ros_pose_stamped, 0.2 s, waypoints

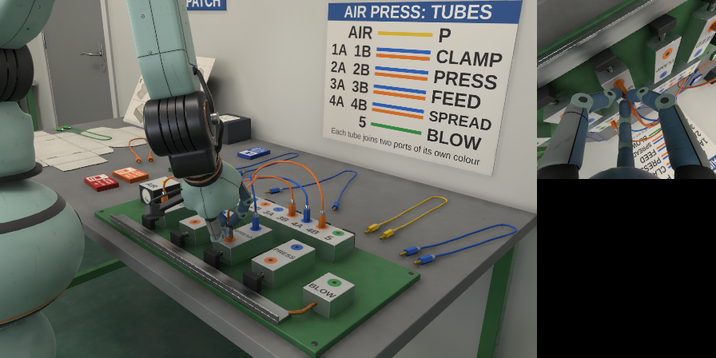R 174 -326 74, 57 19 -80, 71 38 59, 7, tips 0 -16 146, 9 3 144, -10 3 144. Base. Camera -383 -778 406, 78 52 -34, 55 -83 0
pose: {position: {x: 0.1736, y: -0.3261, z: 0.0736}, orientation: {x: 0.501, y: 0.805, z: 0.243, w: 0.203}}
gripper: {position: 0.0074}
thumb: {thumb_x: 0.0000, thumb_y: -0.0157, thumb_z: 0.1464}
index: {index_x: 0.0089, index_y: 0.0030, index_z: 0.1435}
middle: {middle_x: -0.0097, middle_y: 0.0030, middle_z: 0.1439}
base: {forward: 0.0000, left: 0.0000, turn_left: 0.000}

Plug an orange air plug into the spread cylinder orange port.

pose: {position: {x: 0.1725, y: -0.3267, z: 0.0732}, orientation: {x: 0.501, y: 0.805, z: 0.242, w: 0.203}}
gripper: {position: 0.0000}
thumb: {thumb_x: 0.0000, thumb_y: -0.0156, thumb_z: 0.1464}
index: {index_x: -0.0058, index_y: -0.0023, index_z: 0.1337}
middle: {middle_x: 0.0061, middle_y: -0.0014, middle_z: 0.1341}
base: {forward: -0.0002, left: -0.0001, turn_left: 0.000}
